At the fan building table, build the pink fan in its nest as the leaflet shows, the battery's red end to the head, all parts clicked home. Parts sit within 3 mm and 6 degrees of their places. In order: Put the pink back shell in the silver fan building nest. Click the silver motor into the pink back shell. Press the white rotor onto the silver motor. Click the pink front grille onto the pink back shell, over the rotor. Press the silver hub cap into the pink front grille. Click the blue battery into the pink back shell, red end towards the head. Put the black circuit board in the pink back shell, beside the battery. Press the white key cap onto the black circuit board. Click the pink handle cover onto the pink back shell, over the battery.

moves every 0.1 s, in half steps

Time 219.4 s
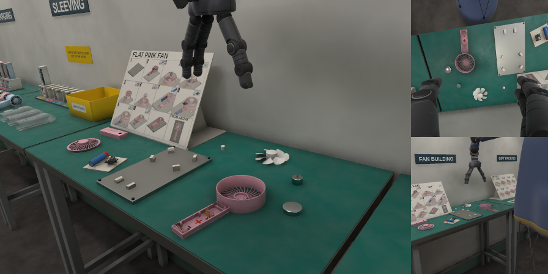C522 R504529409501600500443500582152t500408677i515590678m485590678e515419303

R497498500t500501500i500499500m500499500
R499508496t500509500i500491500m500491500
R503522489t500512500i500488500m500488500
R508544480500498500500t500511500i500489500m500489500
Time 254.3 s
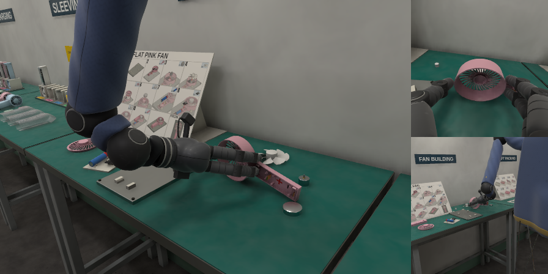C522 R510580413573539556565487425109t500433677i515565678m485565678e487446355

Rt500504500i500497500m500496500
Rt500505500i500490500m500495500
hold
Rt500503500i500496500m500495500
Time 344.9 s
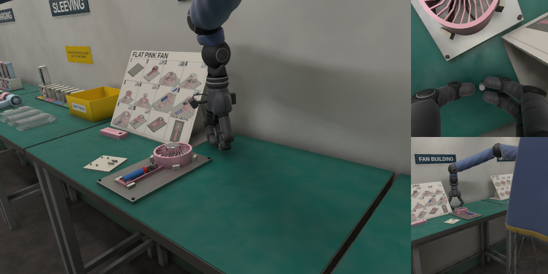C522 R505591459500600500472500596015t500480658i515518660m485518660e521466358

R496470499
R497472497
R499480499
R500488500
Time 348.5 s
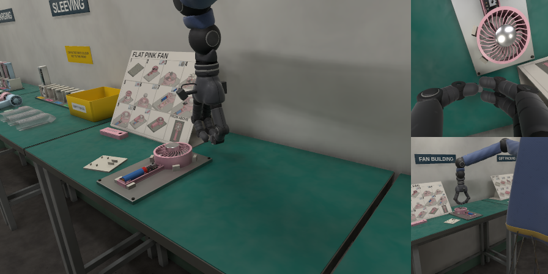C522 R497580440500600501455499589002t500487659i515508659m485513661e526457344

R403488450497470500500
R396488460497470500500e490486510
R394488466499472501500e487484516
R394490466499472501500e486488520
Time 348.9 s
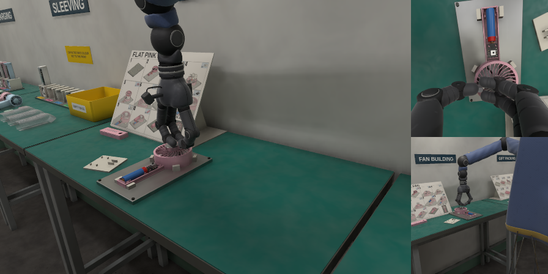C522 R476578432501600501437500578002t500487659i515508659m485513661e525453344

R399494468499476501500e486494523
R411500474499482501500e486500526
R438512484499490501500
R469520492499496501500
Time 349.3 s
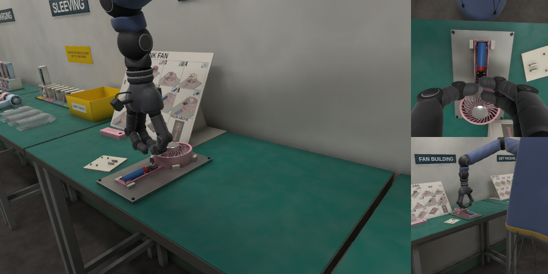C522 R460579427501600500429500570002t500487659i515508659m485513661e522452349

R489518497
R496510499
hold
hold
hold
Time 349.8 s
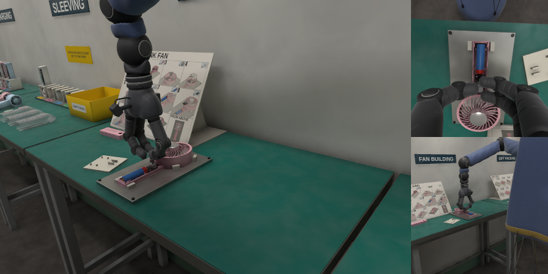C522 R460581427500600500428500570002t500487659i515508659m485513661e522454350

hold
R497504500503500500500
R497512497504500499500
R497514497
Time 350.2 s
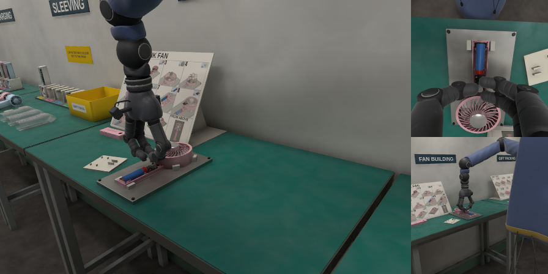C522 R460583427501600502428499570002t500487659i515508659m485513661e522455350

R499512499
R497506500
hold
hold
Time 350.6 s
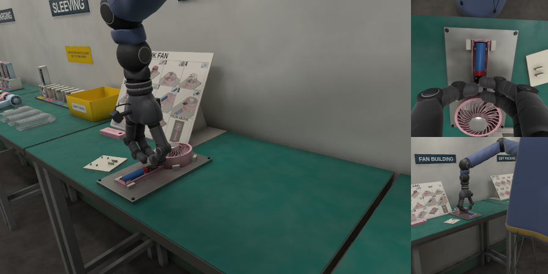C522 R460585427501600502428499570002t500487659i515508659m485513661e523456350

hold
Rt500502499m500497498
Rt500499500m500499500
Rt500498500i500502500m500502500
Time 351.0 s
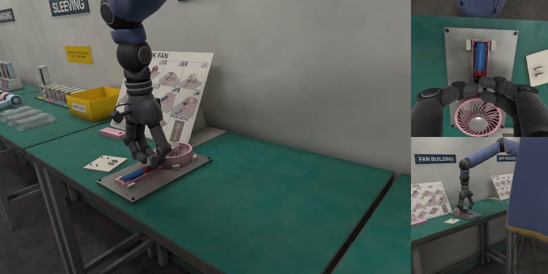C522 R460585427501600502428499570002t500486659i515508659m485513661e523456350

Rt500497500i500503500m500503500
Rt500496500i500505500m500505500
Ri500506500
Ri500505501m500501500
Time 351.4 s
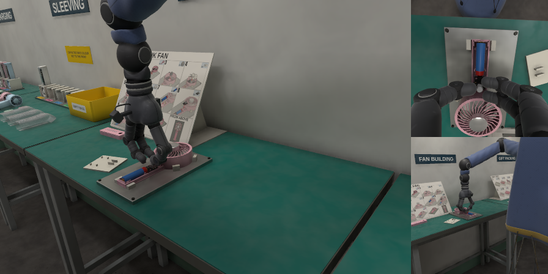C522 R460585427501600502428499570011t500482659i515513659m485517661e523456350

Rm500500499
R497492500m500499499
R496484501
R490482510
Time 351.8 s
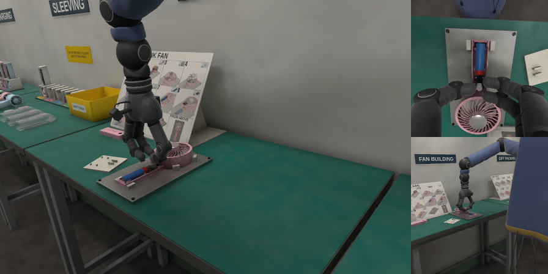C522 R459583427501600502428499570012t500482659i515515660m485517661e522456350

R485490521e489492517
R485498521e489500520
R492504511e497508511
R496508501e503512503
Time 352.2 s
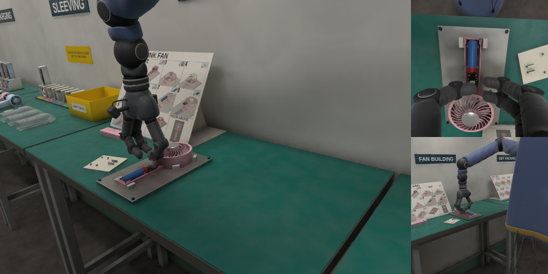C522 R457583431501600502428499570012t500482659i515515660m485517661e520455353

R499508499e503508500
R499510499
R497512500t500500501
R496514501
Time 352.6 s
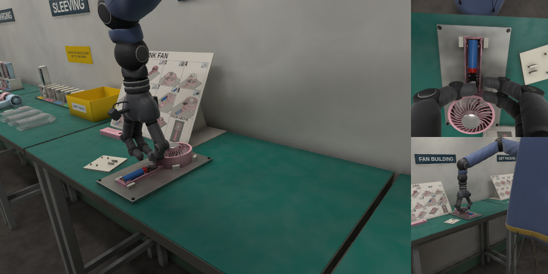C522 R458584431501600502429500570010t500483656i515515660m485517661e520456354

hold
Rt500499503
R496510499t500499504
hold
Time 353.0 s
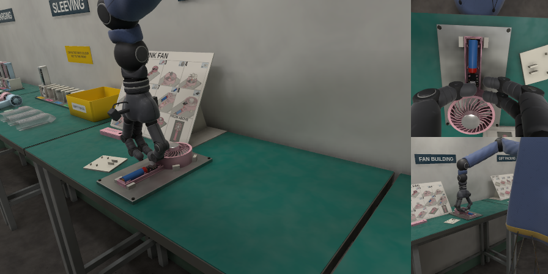C522 R458584431501600501429500570010t500483656i515515660m485517661e520456354

R496504499t500498505
R494496500
R492488506501498501500t500487505i500510500m500509499
R486480517501494501500t500479504i500515500m500514499
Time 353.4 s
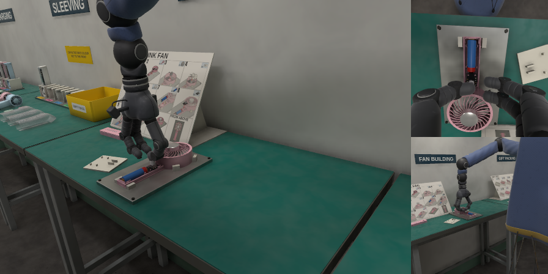C522 R457583432501600502428499569021t500477661i515520660m485520660e520455354

R472478540500482500500t500479502
R457482564499470499500t500493499m500508500e455488563
R446490584500456497500t500502497e437486581
R441494594500446497500t500505497e427486585
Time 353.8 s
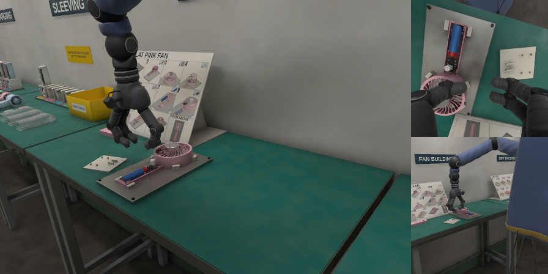C522 R450580444501600501415500553043t500464661i515530660m485530660e511452366

R440496595499438496500
R439496594499432496500t500502499
R441498591501428496500
R441498591501426496500e413488571
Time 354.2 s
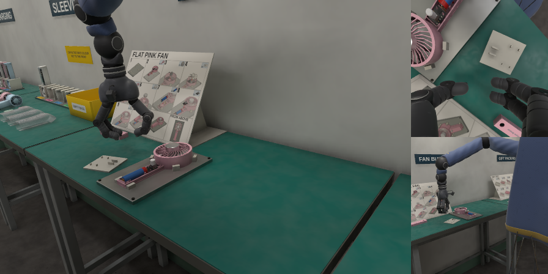C522 R436580466504600501400504500040t500468659i515530660m485531660e493450384

R441498591503426494500e404482569
R440496592503428494500
R440498592503430494500
R440500592504434496500
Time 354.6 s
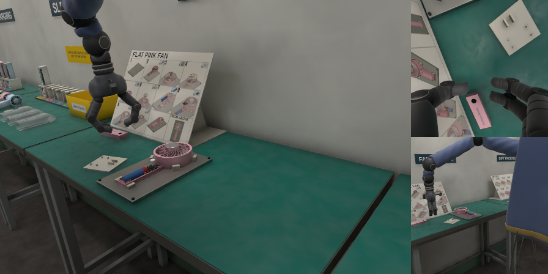C522 R424580486507600503413507450040t500468659i515530660m485531660e472446398

R443502590504442496500e411508550
R444504588506450497500e411510547
R454508573504462499500
R469512546504478499500
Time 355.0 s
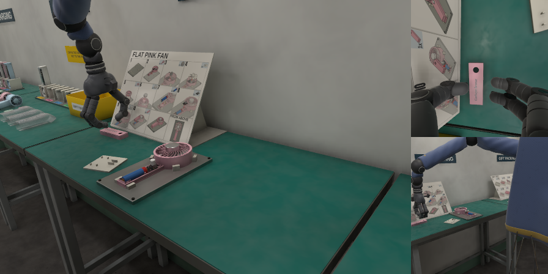C522 R414582503507600507434509425040t500468659i515530660m485531660e454448408

R485514521504490499500
R493508510503496500500
R496502504
hold
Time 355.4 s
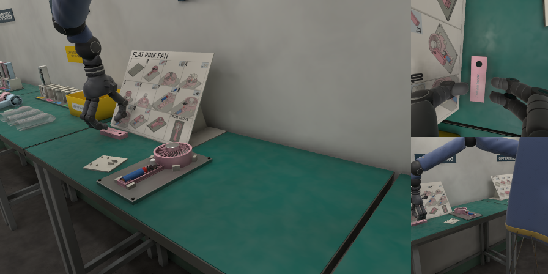C522 R412584506506599508437510423040t500468659i515530660m485531660e451450410

hold
hold
R501512501t500501500i500499500e506530508
R504526501499500499500t500503499i500498499m500498499e510550513
R506534503t500501500i500499500m500499500e507550513
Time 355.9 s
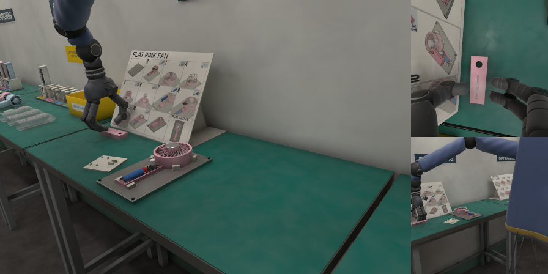C522 R413586506507599508437510423040t500468659i515530660m485531660e452454410

R504528501t500502500i500498500m500498500
R500514500t500503499i500497500m500497500
R499504499t500499500i500500501m500500501
Rt500501500i500499500m500499500
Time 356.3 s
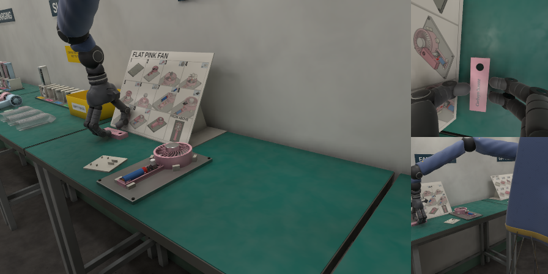C522 R414591506507599508437510423034t500472658i515528660m485528659e453458411

Rt500502499i500498499m500498499
Rt500504499i500496499m500497499
Rt500504499i500496499m500496499
hold
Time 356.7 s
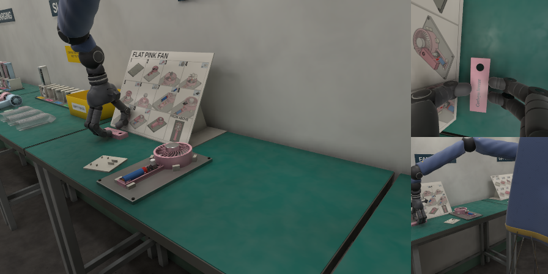C522 R414591506507599507437510423029t500474657i515525659m485526659e453458411

Rt500500502i500498501m500498501
Rt500502502i500496501m500497501
Rm500496501
Rt500503501i500500501m500496501
